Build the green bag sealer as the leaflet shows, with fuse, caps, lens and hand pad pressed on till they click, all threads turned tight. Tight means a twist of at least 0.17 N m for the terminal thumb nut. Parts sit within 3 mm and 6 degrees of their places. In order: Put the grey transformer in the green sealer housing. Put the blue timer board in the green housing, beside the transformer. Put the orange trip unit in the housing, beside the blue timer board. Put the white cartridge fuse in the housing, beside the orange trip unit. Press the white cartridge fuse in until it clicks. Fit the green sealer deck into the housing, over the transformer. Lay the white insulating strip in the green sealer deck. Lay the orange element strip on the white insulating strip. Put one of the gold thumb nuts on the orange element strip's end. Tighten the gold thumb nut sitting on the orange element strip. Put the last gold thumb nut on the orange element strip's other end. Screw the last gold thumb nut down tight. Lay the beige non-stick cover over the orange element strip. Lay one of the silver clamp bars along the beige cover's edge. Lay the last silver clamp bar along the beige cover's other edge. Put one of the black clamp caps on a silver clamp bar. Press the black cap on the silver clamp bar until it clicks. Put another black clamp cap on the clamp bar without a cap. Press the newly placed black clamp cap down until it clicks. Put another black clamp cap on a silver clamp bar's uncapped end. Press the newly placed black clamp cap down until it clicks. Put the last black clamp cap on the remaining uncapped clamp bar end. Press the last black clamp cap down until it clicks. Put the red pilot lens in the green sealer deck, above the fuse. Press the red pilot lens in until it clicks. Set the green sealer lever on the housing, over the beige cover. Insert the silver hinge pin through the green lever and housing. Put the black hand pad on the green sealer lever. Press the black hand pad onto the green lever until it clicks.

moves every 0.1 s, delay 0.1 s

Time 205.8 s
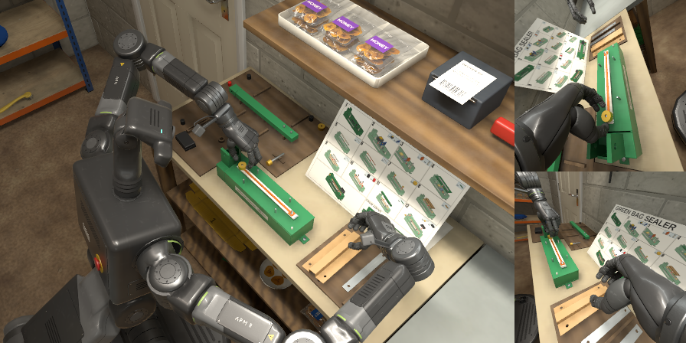C550 R561763411454585523517483597035t515522624i521572625m504572625r488573622l472574609e523742328 L489775484498600502411497546032t512477623i524430625m506431625r490461564l479461559e408721544

L499484500t502502501r500499501
L500491500t503498500
Lt502494500
Lt501494500
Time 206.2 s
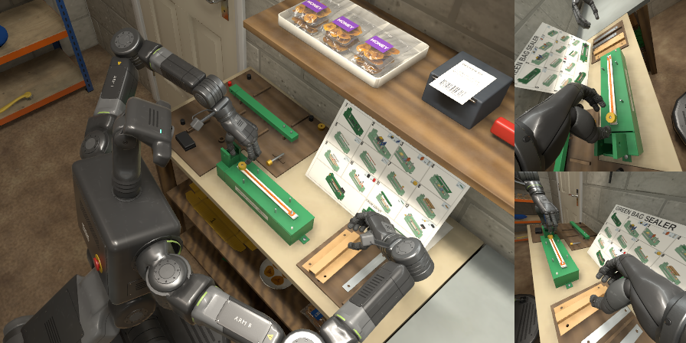C550 R561763411454585523517483597035t515522624i521572625m504572625r488573622l472574609e523742328 L489769483498600502411497546036t514482624i524430625m506431625r490460566l478461559e407719544

hold
L498499500
L500498502500499500500t500502500i500497500m501497500
L505495506500495499500
L513492513499488499500
